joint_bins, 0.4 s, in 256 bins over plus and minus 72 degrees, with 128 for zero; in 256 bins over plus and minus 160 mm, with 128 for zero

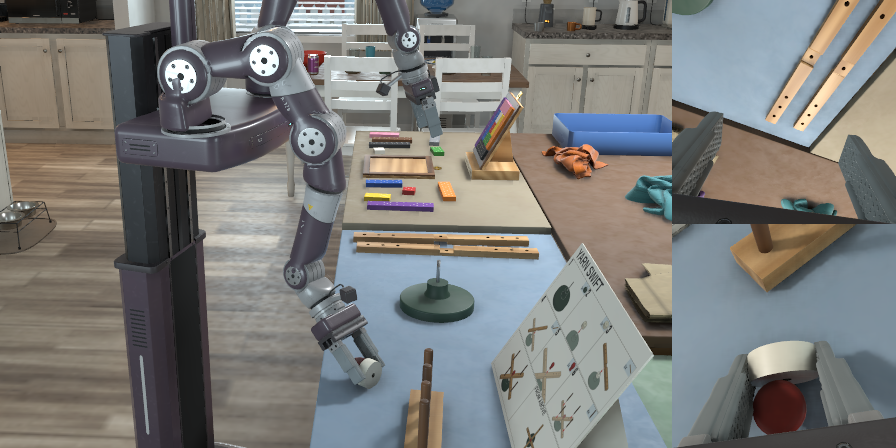R joints -5 78 59 56 22 -58 -173, 416 -230 31, 66 -26 -70, -37 -93 0, 49. L joints 30 14 29 115 5 4 -5, 388 378 364, 28 16 -95, -50 87 0, 94. Torso joints 923. Base. Camera 783 -1507 808, -30 89 -34, 95 32 0

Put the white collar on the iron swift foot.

128 112 133 140 127 127 129 106 128 128 128 128 128 128 128 255 128 128 128 128
